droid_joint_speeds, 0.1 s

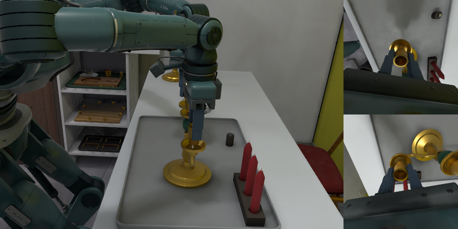R joints 121 55 -122 94 -73 84 -150, 480 -329 200, 0 0 -100, -5 100 0, 29. L joints 107 -10 -106 56 -65 85 124, 497 -99 198, 0 0 -100, 89 -46 0, 29. Torso joints 327. Base. Camera 372 -948 519, 8 91 -41, 100 -7 4

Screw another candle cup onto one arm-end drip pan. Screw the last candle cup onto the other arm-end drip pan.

[-0.05, 0.01, -0.01, 0.02, -0.04, -0.06, 0.01, 0.81, -0.04, 0.00, -0.02, 0.01, -0.02, -0.04, 0.01, 0.81, 0.000, 0.000, 0.000, 0.00]
